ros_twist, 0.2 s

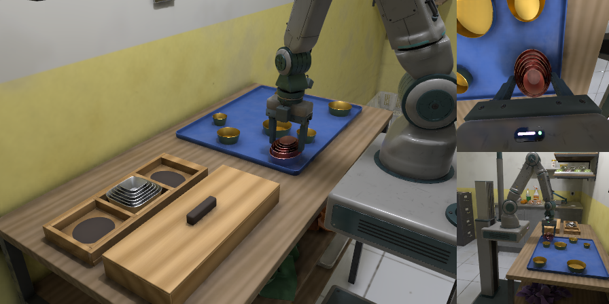R 374 -5 52, 0 0 -100, -100 -2 0, 74. Base. Camera -45 866 540, 50 -72 -48, -82 -57 0

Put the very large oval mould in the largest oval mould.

twist: {linear: {x: -0.001, y: 0.000, z: -0.024}, angular: {x: 0.00, y: 0.00, z: 0.00}}
gripper: {position: 0.093}
cmd_vel: {linear: {x: 0.000, y: 0.000}, angular: {z: 0.00}}
